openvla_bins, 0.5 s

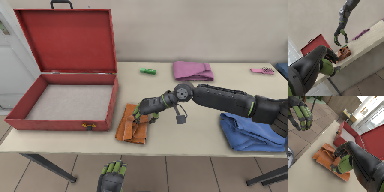R 4 110 611, -18 65 73, -98 -13 -13, 36, tips 15 22 124, 21 73 125, 4 73 125, -12 73 122, -28 76 109. L -77 277 517, 13 -6 99, -11 99 8, 18, tips 15 -31 124, 21 -63 125, 4 -63 125, -13 -64 122, -28 -66 109. Base. Head 0 48. Camera 612, 0 -67 -74

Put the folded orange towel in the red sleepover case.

127 150 141 126 107 129 97 128 127 128 128 128 128 128 127 128 128 128 128 128 128 128 128 128 128 128 128 128 48 128 128 128 128 128 128 128 128 128 128 128 128 128 128 128 128 128 128 128 128
